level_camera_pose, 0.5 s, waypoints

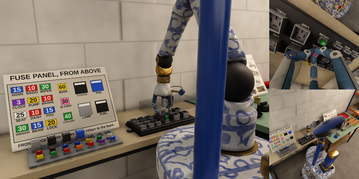R 119 329 912, -4 100 -2, -88 -5 -47, 4, tips 0 -8 143, 10 4 144, -10 5 144. Base. Camera 376, -1 22 97, 100 3 0
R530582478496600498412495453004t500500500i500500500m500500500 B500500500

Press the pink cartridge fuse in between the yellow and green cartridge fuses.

R530580478496600497412496453011t500496500i503501500m496502500
